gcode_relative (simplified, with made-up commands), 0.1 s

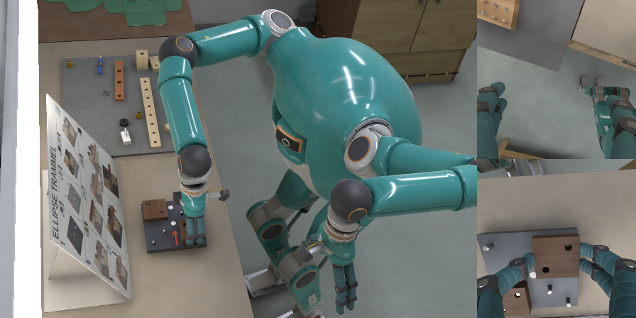R 478 124 40, -1 2 -100, 27 96 1, 52, tips 0 -35 145, 12 35 147, -12 35 146. L 353 463 238, 0 0 -100, 0 -100 0, 126, tips 0 75 145, 12 -74 147, -12 -74 147. Base. Camera 929 986 1339, -37 -57 -73, -89 46 9

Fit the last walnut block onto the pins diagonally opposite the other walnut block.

T1 G91 G1 X0.0 Y0.0 Z-2.1 A0.0 B0.0 C0.0 S38.0
